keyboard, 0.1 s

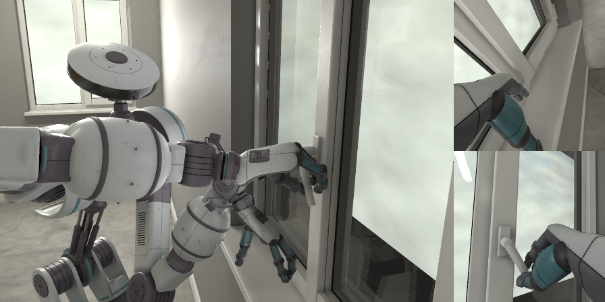R 177 291 813, 73 62 30, 68 -60 -42, 16, tips 28 29 156, 30 62 151, 6 69 151. L 95 598 996, 0 100 0, -85 0 53, 119, tips 21 14 152, 30 -130 154, 6 -130 154. Camera 1602, 0 26 97, 100 0 0

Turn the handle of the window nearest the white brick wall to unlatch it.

R> d1 r6 s3 k4 l1 x15
